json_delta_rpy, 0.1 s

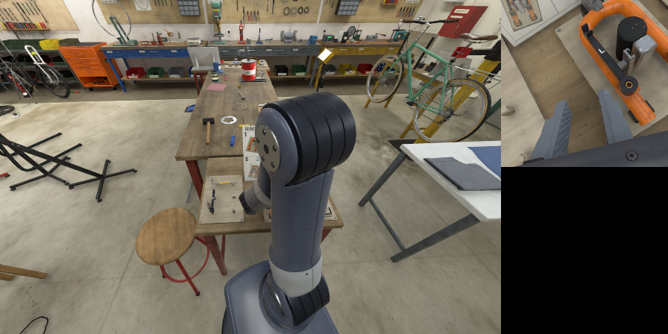R 400 -42 110, 49 -33 -81, -55 -84 1, 31. Camera 18 128 726, 67 -22 -71, -31 -95 0

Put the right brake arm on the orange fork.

{"arm": {"position": {"x": 5.8, "y": 22.1, "z": 0.0}, "rotation": {"roll": -0.1, "pitch": -0.1, "yaw": 3.7}}}
